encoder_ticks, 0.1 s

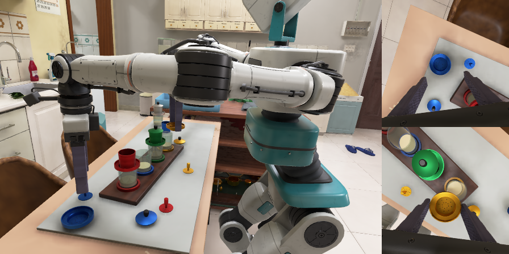R joints 110 33 -106 111 -76 80 53, 403 -112 137, 0 1 -100, 37 -93 -1, 75. L joints 99 38 -102 67 -82 86 -126, 582 291 124, 2 1 -100, 43 -90 0, 91. Torso joints 283. Base. Camera 300 789 439, 4 -95 -32, -100 -6 4
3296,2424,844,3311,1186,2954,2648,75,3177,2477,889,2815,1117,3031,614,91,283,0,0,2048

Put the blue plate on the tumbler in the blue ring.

3281,2421,844,3249,1179,2963,2567,69,3127,2469,885,2756,1107,2994,564,91,283,0,0,2048
